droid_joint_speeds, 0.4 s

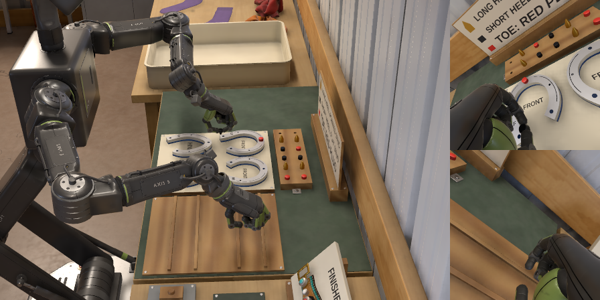R joints 60 71 -65 99 60 -55 33, 528 -392 47, 1 -1 -100, 100 0 1, 13, tips 18 27 106, 18 67 108, 6 44 74, -10 40 66, -21 39 59. L joints 86 28 -98 115 47 -89 102, 468 67 53, 0 -1 -100, -98 -21 0, 3, tips 18 -33 106, 18 -58 108, 6 -45 63, -10 -43 56, -22 -42 51. Torso joints 384. Base. Camera 483 -1626 1076, 0 84 -54, 100 -2 -4

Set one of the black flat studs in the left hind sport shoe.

[0.01, 0.00, 0.01, 0.00, 0.01, -0.02, 0.00, 0.87, 0.000, 0.000, 0.000, 0.000, 0.000, 0.000, 0.000, 0.000, 0.000, 0.000, 0.000, 0.000, 0.000, 0.000, 0.000, 0.00, -0.25, -0.09, 0.59, 0.07, -0.53, 0.75, 1.00, 0.000, 0.000, 0.000, 0.000, 0.000, 0.000, 0.000, 0.000, 0.000, 0.000, 0.000, 0.000, 0.000, 0.000, 0.000, -0.006, 0.000, 0.000, 0.000]
